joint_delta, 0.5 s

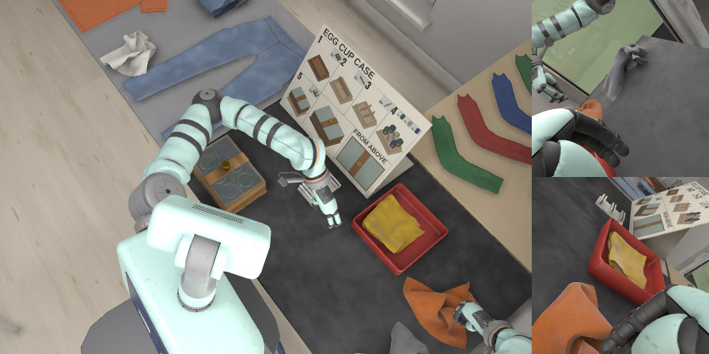R joints 50 49 -5 75 122 -115 -21, 572 -323 94, 0 2 -100, 27 96 2, 0, tips 12 37 104, 18 44 105, 3 42 105. L joints 71 58 -53 117 111 -71 2, 442 62 128, 0 -4 -100, -6 100 -4, 44, tips 13 -11 105, 18 -68 105, 4 -68 106. Torso joints 170. Base. Camera 95 -211 1228, 23 37 -90, 84 -54 0

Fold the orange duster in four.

R569429436487453524514500t501504499i499496498m500498499 L500500500500500500500501t500500500i500500500m500500500 B498469456
